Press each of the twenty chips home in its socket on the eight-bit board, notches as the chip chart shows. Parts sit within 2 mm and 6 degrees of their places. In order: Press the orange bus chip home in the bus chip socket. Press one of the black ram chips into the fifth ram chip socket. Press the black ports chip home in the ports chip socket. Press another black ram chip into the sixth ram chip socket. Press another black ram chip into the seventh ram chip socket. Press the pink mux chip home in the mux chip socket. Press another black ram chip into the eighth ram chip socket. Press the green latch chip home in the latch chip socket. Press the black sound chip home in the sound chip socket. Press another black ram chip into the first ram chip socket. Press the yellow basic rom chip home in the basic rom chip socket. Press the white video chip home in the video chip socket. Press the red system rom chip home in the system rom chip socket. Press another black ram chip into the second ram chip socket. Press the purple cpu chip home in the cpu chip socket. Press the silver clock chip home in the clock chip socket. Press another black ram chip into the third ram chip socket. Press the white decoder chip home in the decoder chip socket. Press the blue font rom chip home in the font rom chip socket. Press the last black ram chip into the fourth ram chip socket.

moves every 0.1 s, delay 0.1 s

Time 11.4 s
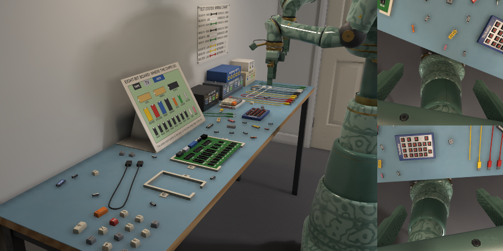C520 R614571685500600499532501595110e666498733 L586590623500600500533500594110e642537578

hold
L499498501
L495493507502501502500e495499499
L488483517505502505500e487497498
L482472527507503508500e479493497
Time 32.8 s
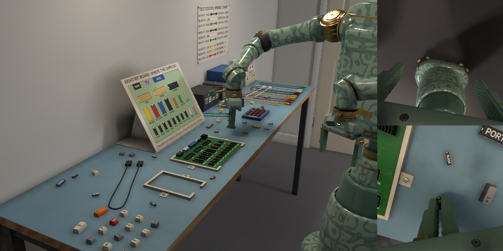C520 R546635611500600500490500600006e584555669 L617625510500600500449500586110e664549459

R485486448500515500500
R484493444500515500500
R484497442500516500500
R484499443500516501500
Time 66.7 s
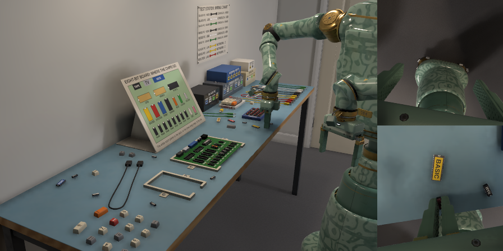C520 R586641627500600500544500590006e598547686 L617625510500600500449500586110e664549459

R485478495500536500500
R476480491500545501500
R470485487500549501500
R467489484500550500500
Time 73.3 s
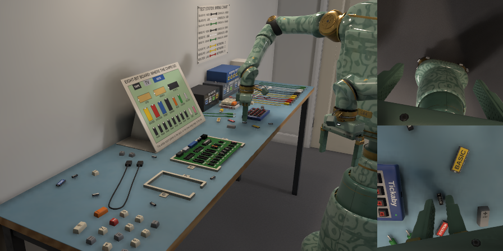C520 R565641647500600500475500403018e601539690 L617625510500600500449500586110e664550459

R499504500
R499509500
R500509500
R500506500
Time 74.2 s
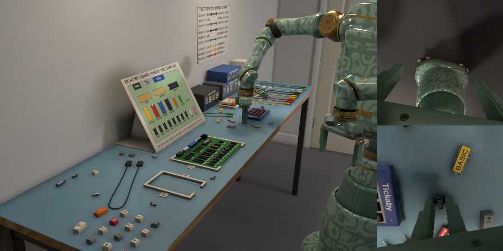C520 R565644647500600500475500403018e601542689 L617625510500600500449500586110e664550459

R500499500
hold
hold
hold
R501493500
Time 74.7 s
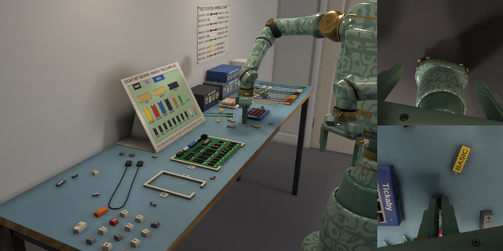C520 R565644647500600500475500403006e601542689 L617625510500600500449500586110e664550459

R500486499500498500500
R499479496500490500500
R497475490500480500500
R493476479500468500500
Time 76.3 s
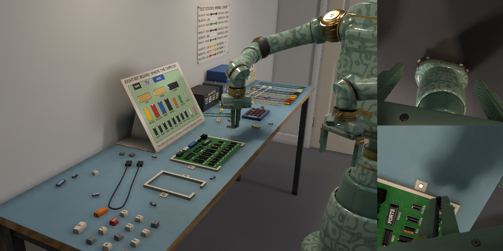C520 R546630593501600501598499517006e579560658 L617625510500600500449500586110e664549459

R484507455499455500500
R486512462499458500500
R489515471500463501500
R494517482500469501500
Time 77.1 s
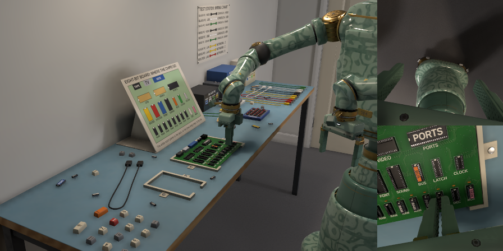C520 R539639572500600500547500588006e573562632 L617625510500600500449500586110e664549459

hold
hold
hold
R501500501
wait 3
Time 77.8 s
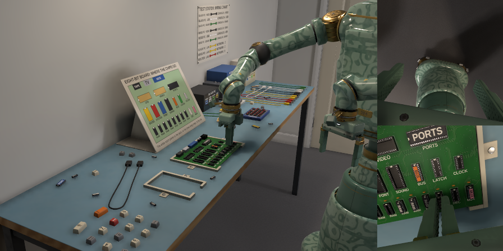C520 R539639572500600500547500588006e573563632 L617625510500600500449500586110e664549459

R501502500
R501504500
R501505500
R500504500
R500503500
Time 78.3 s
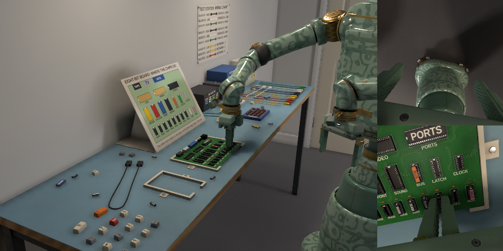C520 R540640572500600500547500588006e574563632 L617625510500600500449500586110e664549459

R501503500
hold
hold
hold
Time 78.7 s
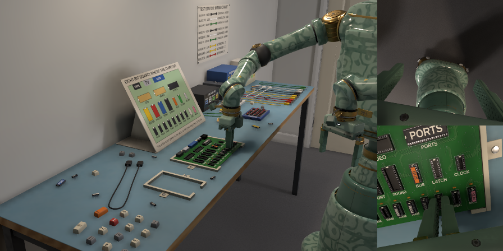C520 R540642572500600500547500588006e574564632 L617625510500600500449500586110e664549459

R500503500
R500507500
R501511501
R501514501
R501514501
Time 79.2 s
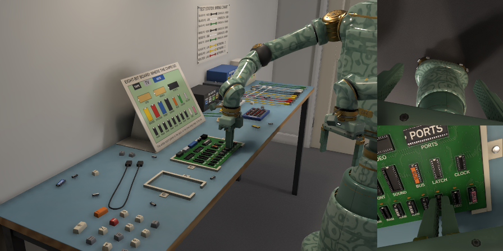C520 R540642572499600500548501588006e574564631 L618625510500600500449500586110e664549459

hold
hold
R501507501
R501502501501499500510
R501500500501500500508
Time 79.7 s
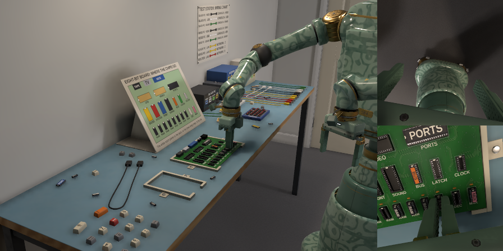C520 R540642572500600500548501588006e574564631 L618625510500600500449500586110e664550459

R501498500500500500500
R501493500
R500485500
R500476500
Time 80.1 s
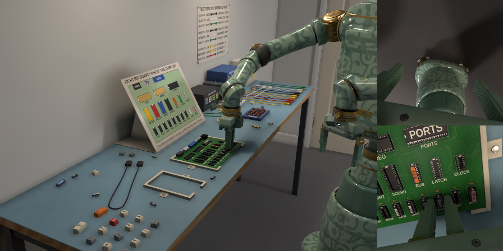C520 R540641572500600500547500588014e574564632 L617625510500600500449500586110e664549459

R500468500
R500459501
R501452500e495479509
R501448500
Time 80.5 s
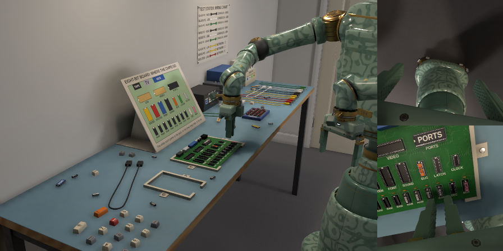C520 R540629572500600500547500588014e572557635 L617625510500600500449500586110e664549459

R501446500
R500450500
R501458500
R500468500
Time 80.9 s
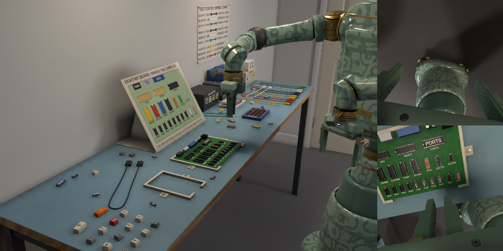C520 R540607572500600500547500588014e570547638 L617625510500600500449500586110e664549459

R500478500
R500489500
R501496500
hold
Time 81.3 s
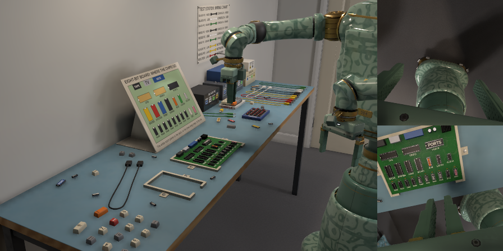C520 R540597572500600500547500588014e569541638 L617625510500600500449500586110e664549459

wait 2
B501500497
B504501493
B507502487
B509502481
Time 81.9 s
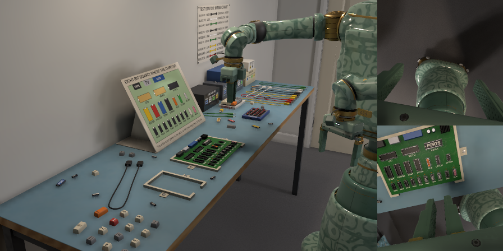C520 R539597573500600500548500588014e569541639 L616625510500600500450500587110e663549459

B512502475
B514503471
B517504467
B519504462
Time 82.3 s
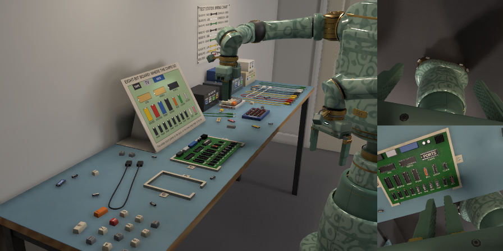C520 R535597580500600500554500584014e570541643 L608625512500600500456500590110e651549458

B521504458
B522505454
B524505452
B526505449
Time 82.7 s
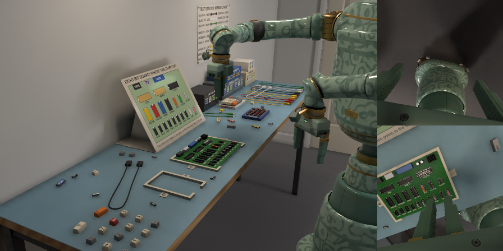C520 R530597592500600500563500577014e571541652 L594625517500600500467500594110e630549458

B527505447
B527505446
B527505444
B527505445
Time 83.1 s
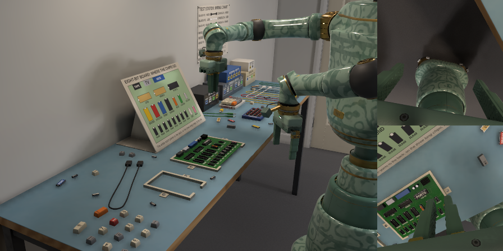C520 R524597609500600500574500567014e575541662 L576625525500600500482500598110e603549461

B527505445
B527506446
B526505448
B525505449
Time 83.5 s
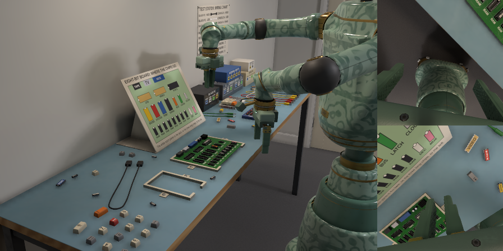C520 R522597628500600500584500554014e580541672 L560625536500600500498500600110e576549469

B524505453
B522505455
B521504459
B518503463
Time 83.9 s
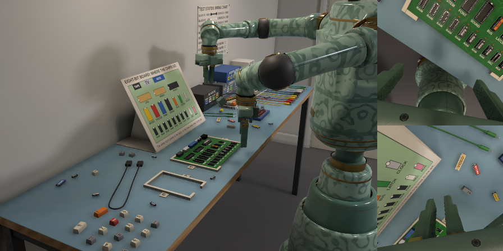C520 R522597645500600500591500542014e586541680 L547625548500600500512500599110e553549480

B516503468
R501499500 B514503472
B511503477
B508502483
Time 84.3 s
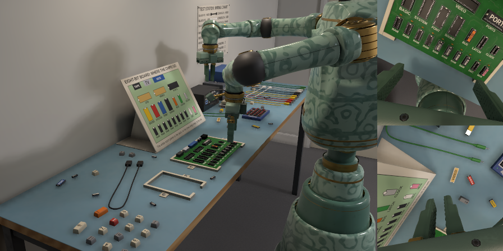C520 R524597656500600500595500533014e591541685 L539625558500600500521500598110e539549489

B506501489
B503501494
hold
hold
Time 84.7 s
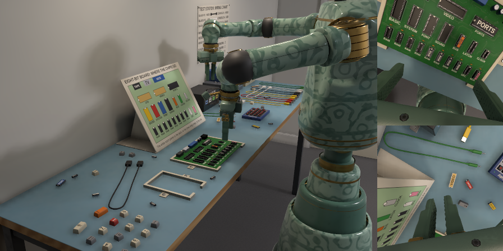C520 R525597660500600500596500529014e593541686 L536625562500600500525500597110e534549493

hold
hold
R501500502500501500511 L499498499
R508502508500508500500 L496491494500500502500
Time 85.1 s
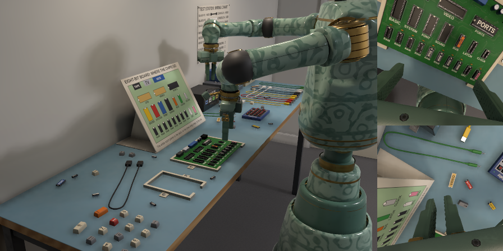C520 R525597660500600500596500529014e593541686 L536625562500600500525500597110e534549493

R515506517500517500500 L492482488500500503500
R523510528500527500500 L487472481500500505500
R529513536500534500500 L483465475500500506500
R535514542500537500500 L480459471500500507500
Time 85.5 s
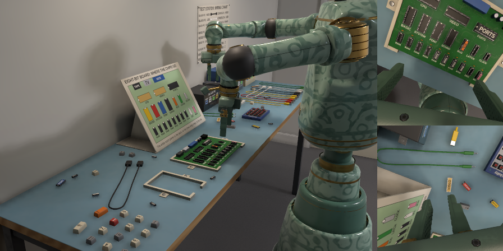C520 R530600667500600500600500507025e599543690 L533618557496600500525501597110e534545487

R538516546500538500500 L479456469499500507500
R539517548500538500500 L478454467499500507500
R539517548501537500500 L477453467499500507500
R539516547501537500500 L477453467500500506500
